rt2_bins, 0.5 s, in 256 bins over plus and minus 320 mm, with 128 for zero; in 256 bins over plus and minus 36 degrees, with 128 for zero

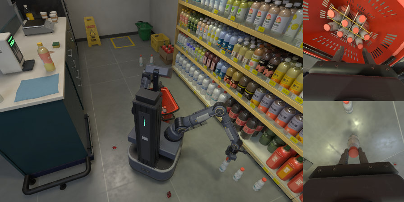R 70 -647 344, 0 0 -100, -97 -24 0, 30. L 487 192 392, 1 0 -100, -41 -91 0, 58. Base. Camera -890 -362 1664, 68 31 -66, 42 -91 0

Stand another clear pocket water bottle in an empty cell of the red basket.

0 157 161 150 127 129 163 199 97 158 146 129 128 115 121 128 128 128
